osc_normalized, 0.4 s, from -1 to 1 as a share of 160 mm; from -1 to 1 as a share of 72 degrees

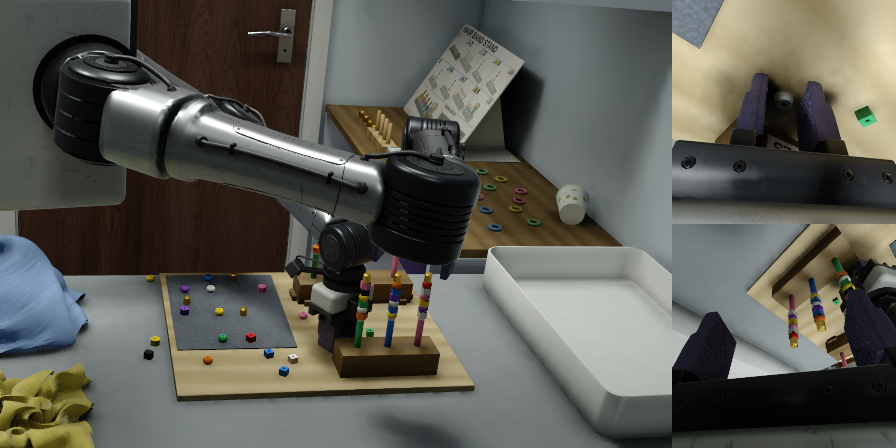R 491 -199 246, 0 0 -100, -70 71 0, 94. L 467 -42 25, 0 0 -100, 94 33 0, 28. Base. Camera -179 -1295 831, 41 82 -39, 91 -40 11

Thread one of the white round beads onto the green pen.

[0.000, 0.000, 0.000, 0.000, 0.000, 0.000, -1.00, 0.000, 0.000, 0.000, 0.000, 0.000, 0.000, 0.81, 0.000, 0.000, 0.000]
